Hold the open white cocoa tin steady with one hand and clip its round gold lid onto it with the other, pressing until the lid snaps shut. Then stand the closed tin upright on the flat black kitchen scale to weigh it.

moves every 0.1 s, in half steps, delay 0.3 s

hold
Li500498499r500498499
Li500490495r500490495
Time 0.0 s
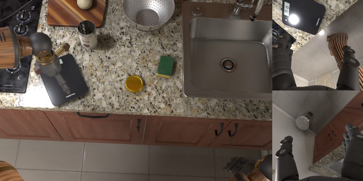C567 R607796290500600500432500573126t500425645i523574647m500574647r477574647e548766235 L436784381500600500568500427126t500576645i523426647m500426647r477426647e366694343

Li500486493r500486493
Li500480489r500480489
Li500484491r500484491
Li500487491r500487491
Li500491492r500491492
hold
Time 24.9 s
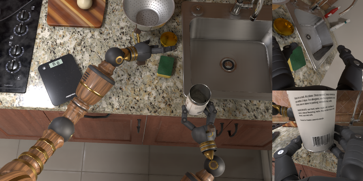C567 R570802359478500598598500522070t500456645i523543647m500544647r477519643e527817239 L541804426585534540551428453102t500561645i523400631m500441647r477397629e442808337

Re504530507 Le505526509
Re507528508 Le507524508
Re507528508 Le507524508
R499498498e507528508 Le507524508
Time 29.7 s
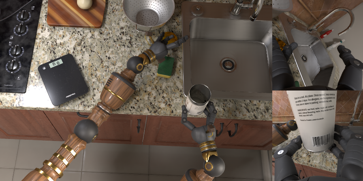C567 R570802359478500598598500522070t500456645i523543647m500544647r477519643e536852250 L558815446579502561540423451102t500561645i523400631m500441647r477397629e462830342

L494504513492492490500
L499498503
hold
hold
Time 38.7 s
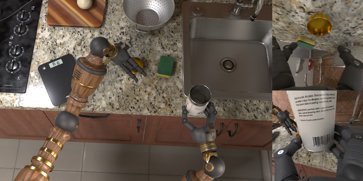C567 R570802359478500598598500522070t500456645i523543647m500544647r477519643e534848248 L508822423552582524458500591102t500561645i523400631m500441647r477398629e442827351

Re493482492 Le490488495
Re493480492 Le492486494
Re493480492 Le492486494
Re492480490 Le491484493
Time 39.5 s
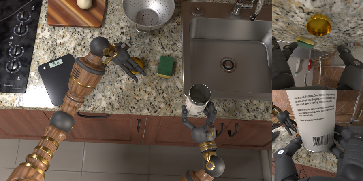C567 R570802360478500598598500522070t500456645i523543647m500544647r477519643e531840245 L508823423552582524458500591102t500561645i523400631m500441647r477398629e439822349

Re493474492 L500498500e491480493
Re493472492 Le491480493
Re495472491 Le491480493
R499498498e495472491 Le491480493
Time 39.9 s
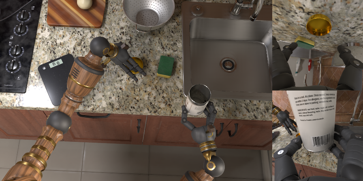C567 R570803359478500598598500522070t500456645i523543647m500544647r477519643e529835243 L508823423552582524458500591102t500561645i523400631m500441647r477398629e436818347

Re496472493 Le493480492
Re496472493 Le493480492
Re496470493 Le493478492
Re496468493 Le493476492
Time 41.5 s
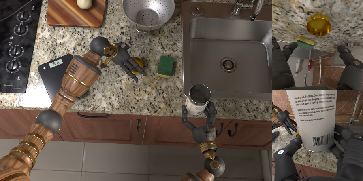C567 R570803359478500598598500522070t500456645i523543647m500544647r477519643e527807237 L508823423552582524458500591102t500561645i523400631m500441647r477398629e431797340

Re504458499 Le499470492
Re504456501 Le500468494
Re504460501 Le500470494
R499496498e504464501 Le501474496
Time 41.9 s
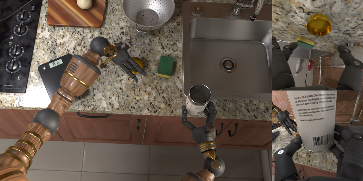C567 R570803359478500598598500522070t500456645i523543647m500544647r477519643e527798237 L508823423552582524458500591102t500561645i523400631m500441647r477398629e431790338

Re505470502 Le501478496
Re505472502 L500496500e501480497
Re505474502 Le501482497
Re505474502 Le501482497
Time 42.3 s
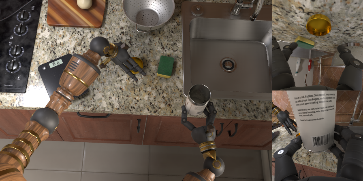C567 R569803359478500598598500522070t500456645i523543647m500544647r477519643e528790237 L508823423552582524458500591102t500561645i523400631m500441647r477398629e431784337

Re505476502 Le501486497
Re503480503 Le501488497
R497496499
Re503488501 Le499492498
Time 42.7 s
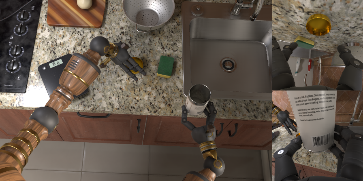C567 R570802359478500598598500522070t500456645i523543647m500544647r477519643e529784238 L508823423552582524458500591102t500561645i523400631m500441647r477398629e432779337

hold
L497496499
R499496496
L497496499
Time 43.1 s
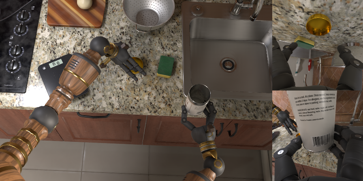C567 R570802360478500598598500522070t500456645i523543647m500544647r477519643e530781238 L508823423552582524458500591102t500561645i523400631m500441647r477398629e432777336

R499496503 L500498500
hold
L498498501
L497502499501498497500
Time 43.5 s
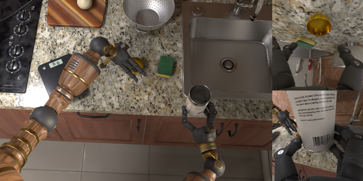C567 R570802359478500598598500522070t500456645i523543647m500544647r477519643e530780238 L508823423552582524458500591102t500561645i523400631m500441647r477398629e432777336

L499518496504494492500
L503536497507492485500
L506550498509488478500
L506554498509488478500
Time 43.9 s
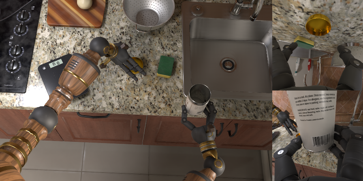C567 R569802359478500598598500522070t500456645i523543647m500544647r477519643e530780238 L508824423553581525457500590102t500561645i523400631m500441647r477398629e432777336

L504548499
L503536501502498495500t500493500i500497498m500505500
L504530501t500486500m500512500
L504526501m500512500
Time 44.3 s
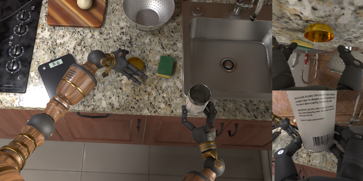C567 R569802359478500598598500522070t500456645i523543647m500544647r477519643e530780238 L509835423561571534450502587102t500561645i523400631m500441647r477398629e428783331

L503514501t500491500m500512500
Lm500505500
Lt500506500
Lt500501501i500504504m500510500r500504504
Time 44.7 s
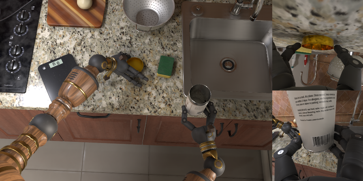C567 R570802359478500598598500522070t500456645i523543647m500544647r477519643e530780238 L510841424562570534450502587082t500550645i523398630m500451647r477398629e431783331

Lt500496501i500506505m500516500r500506505
Lt500493501i500506505m500513500
L499498498t500486500i500506505m500516499r500506505
Lt500486499i500506505r500506505
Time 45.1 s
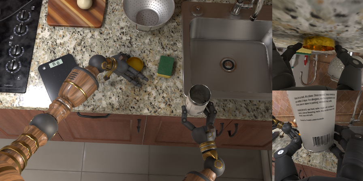C567 R569802359478500598598500522070t500456645i523543647m500544647r477519643e530780238 L510841424562570535450502587081t500554645i523399630m500455647r477399630e431782331

Li500506505r500507505
Lt500489499i500507505
hold
L498488501503502501500t500490500i500506504m500517498r500505503
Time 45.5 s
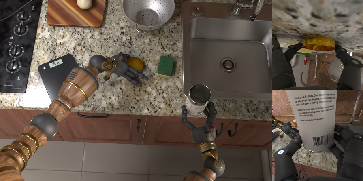C567 R570802359478500598598500522070t500456645i523543647m500544647r477519643e530780238 L510841424562571534450502587078t500552645i523404635m500455647r477406636e431783331

L498470501508508504500r500506503
L501452497519518506500t500489500i500505503
R497496499 L499442492531530510500i500504503r500505502
L498442488543540513500t500490500i500504502r500505502
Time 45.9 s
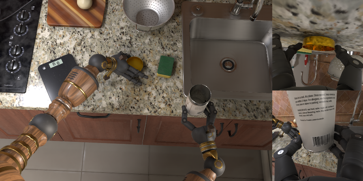C567 R570802359478500598598500522070t500456645i523543647m500544647r477519643e530780238 L510839424562571534451501587078t500551645i523410639m500455647r477412640e431783331

R499496498 L501450489552546516500r500505502
R501498497 L507460489555550517500i500500499r500504502
R502500499 L509462489555552519500t500489500i500502501
L506466485557552518500i500504502
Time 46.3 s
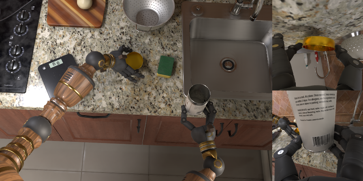C567 R569802359478500598598500522070t500456645i523543647m500544647r477519643e530780238 L509828422565567537475473593078t500552645i523415642m500455647r477419643e425785330

L505472484558548520500i500506503
L504478482560546520500
L502484482562544519500
L502490482562542521500i500503501
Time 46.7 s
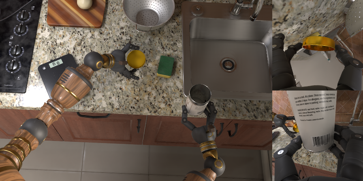C567 R570803359478500598598500522070t500456645i523543647m500544647r477519643e530780238 L511820420570561538515436575078t500551645i523417643m500455647r477422645e421788328

L506494481562542521500
L510498480562542521500
L510498480562542521500
L508502480562542521500
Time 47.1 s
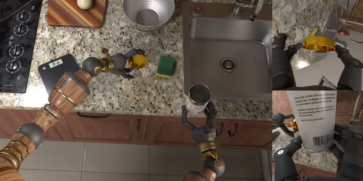C567 R569802359478500598598500522070t500456645i523543647m500544647r477519643e530780238 L513817416573554541546416529079t500552645i523422645m500455647r477422645e417791325

L506506481562542521500
L507514483564538520500
L507522483565534518500
L506526485563530518500
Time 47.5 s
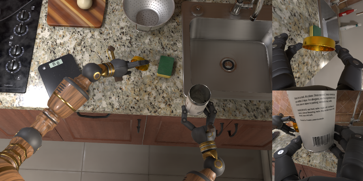C567 R569802359478500598598500522070t500456645i523543647m500544647r477519643e530780238 L515818412578547541559424473079t500552645i523423645m500455647r477422645e416793322

L501526491559528518500
L500526494556526515500
L500524494551524514500
L500524494547520513500
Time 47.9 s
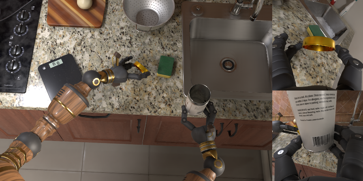C567 R569802359478500598598500522070t500456645i523543647m500544647r477519643e530780238 L516823409582539541556457429079t500552645i523423645m500455647r477422645e415796318

L496524495533514510500
L493526492519508506500
L489526491512504504500
L487524492508504504500
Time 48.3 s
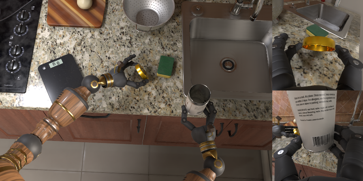C567 R569802359478500598598500522070t500456645i523543647m500544647r477519643e530780238 L516828408585533541545491411079t500552645i523423645m500455647r477422645e415796317

L490514495
hold
hold
hold
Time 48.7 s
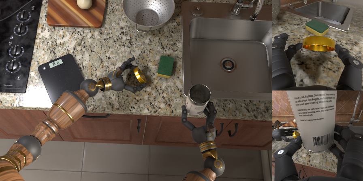C567 R569802359478500598598500522070t500456645i523543647m500544647r477519643e530780238 L514834407586533540542500409079t500552645i523423645m500455647r477422645e415797315

hold
hold
L500496500
hold
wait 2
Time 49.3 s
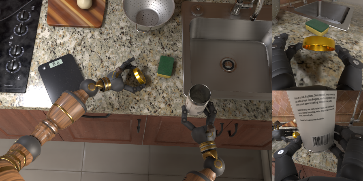C567 R569802359478500598598500522070t500456645i523543647m500544647r477519643e530780238 L514834407586533540542500409079t500552645i523423645m500455647r477422645e415797315

L499498496
R498496501 L497500499
L491502499t500491501m500514499
L484504495m500513499
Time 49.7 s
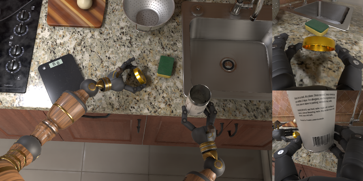C567 R570802359478500598598500522070t500456645i523543647m500544647r477519643e530780238 L515834406586533540542500409079t500552645i523423645m500455647r477422645e415797315

L480504490t500492501
L479504488t500492500m500512499
L479504488500500500500
L482504489499500503500
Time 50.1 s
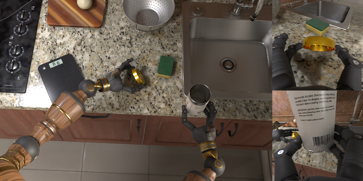C567 R570802360478500598598500522070t500456645i523543647m500544647r477519643e530780238 L512835406586533540542500409079t500552645i523423645m500455647r477422645e413798315

L483506489496500508500m500511499
R500498500 L482506489494500513500
L482508491493500517500
L485508493492500520500t500493500
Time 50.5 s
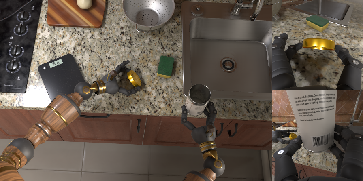C567 R569802359478500598598500522070t500456645i523543647m500544647r477519643e530780238 L508836404585534540542500409079t500552645i523423645m500455647r477422645e408799313

L490504495489502523500
L492502496489500523500t500495500m500509499
L496500499494500515500t500498500m500503500
L497500499498500505500t500501500m500499500
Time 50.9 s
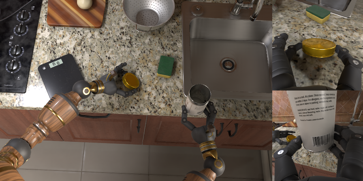C567 R570802359478500598598500522070t500456645i523543647m500544647r477519643e530780238 L504838402580548537542500409079t500552645i523423645m500455647r477422645e406798313

Lt500502500m500498500
Lt500503501m500497500
Lt500504501m500496500
Lt500508500i500488494m500489500r500487493
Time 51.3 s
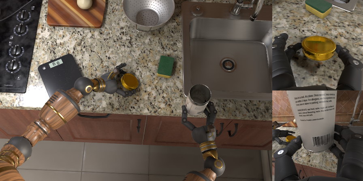C567 R570802359478500598598500522070t500456645i523543647m500544647r477519643e530780238 L504838402575556535542500409081t500553645i523423645m500454646r477422645e406798315

Li500483491
Lt500504499i500481489r500477485
Lt500500499i500487491
Li500491493
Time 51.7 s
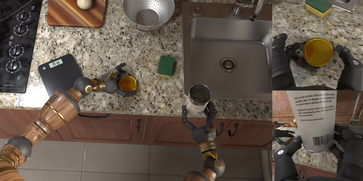C567 R570802359478500598598500522070t500456645i523543647m500544647r477519643e530780238 L504839402575556535542500409093t500558646i523418643m500447647r477417643e406798315

Lt500499500
L499498498
Li500496497
R499498498 L499498498
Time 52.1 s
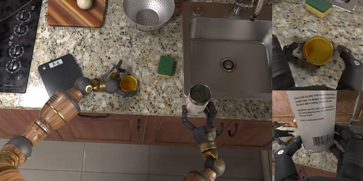C567 R570802360478500598598500522070t500456645i523543647m500544647r477519643e530780238 L504839402575556535542500409100t500560645i523402633m500442646r477398630e407798315

R504498499 L504498499
L504500501497502510500i500498498
L502500499492504520500
L502498499486504532500
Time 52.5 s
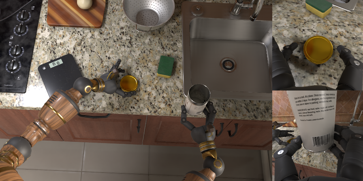C567 R569802359478500598598500522070t500456645i523543647m500544647r477519643e530780238 L503839402575556535542500409100t500560645i523399631m500442646r477398630e406798314

L500498500483506542500
L499498503483506542500i500497497
L498500501485506537500t500496500i500498498m500505500
L500504500489504525500t500488500m500512500
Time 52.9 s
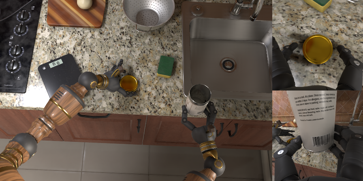C567 R570802359478500598598500522070t500456645i523543647m500544647r477519643e530780238 L504839402565571528540501408100t500560645i523399631m500442646r477398630e411796317

L500508500494502513500m500513500
L497506499m500512500
Lt500494500m500505500
Lt500498501i500499499m500513500r500501501
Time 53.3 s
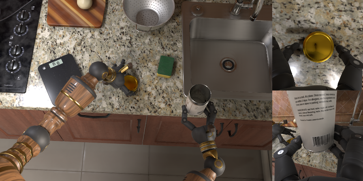C567 R570802359478500598598500522070t500456645i523543647m500544647r477519643e530780238 L504841402548586518536500407088t500554645i523400631m500449646r477398630e423792323

Lt500488501i500501501m500528497r500504503
Lt500479499i500505504m500539492r500507506
Lt500477499i500506505m500536493
Lt500471496i500507505m500539490r500506505
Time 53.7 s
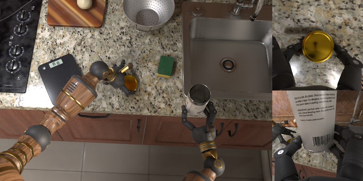C567 R569802359478500598598500522070t500456645i523543647m500544647r477519643e530780238 L504841402547586518536500407080t500552645i523401632m500454647r477398630e424791323

Li500506504r500506505
L499498498i500505503r500506504
L497484499t500473497i500506504r500505503
L499466498i500506504r500504502
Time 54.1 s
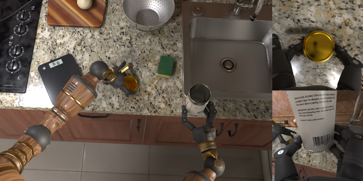C567 R570802360478500598598500522070t500456645i523543647m500544647r477519643e530780238 L504841402547586518536500407077t500552645i523407637m500456647r477405636e424791323

R497496499 L503442497i500506504r500505503
R498498501 L506424498500504500500i500503501r500506504
L511406494500514500500r500506503
L516394490500522500500
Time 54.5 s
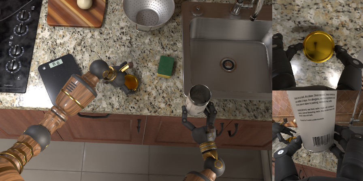C567 R570802359478500598598500522070t500456645i523543647m500544647r477519643e530780238 L504836401547586518536500407077t500551645i523414642m500456647r477412640e424791324

L519386487500528500500i500503501r500501500
L519386487500528500500i500505502r500503501
R501496497 L519388489500528500500
L521388488498528501500i500504502r500504502
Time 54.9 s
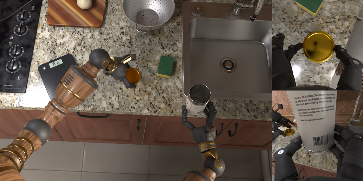C567 R569802359478500598598500522070t500456645i523543647m500544647r477519643e530780238 L507815400549586513525500403077t500551645i523416642m500456647r477418644e424787328

L521388487498528501500
L524390483500528500500
L536396477500528500500
L552408467500528500500
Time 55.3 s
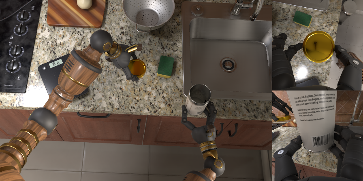C567 R570802359478500598598500522070t500456645i523543647m500544647r477519643e530780238 L511791397550587502504500400077t500551645i523421645m500456647r477421645e431778335

R499498498 L571428454500526500500
L585450447500526500500
L593470445500528500500
L591482443500526500500
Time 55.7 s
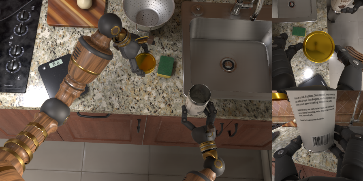C567 R570802359478500598598500522070t500456645i523543647m500544647r477519643e530780238 L521770392550586492483501402077t500551645i523422645m500456647r477422645e444766340

L580488449500522500500
L566490458500518500500
L544492468500514500500
L526494478502510499500
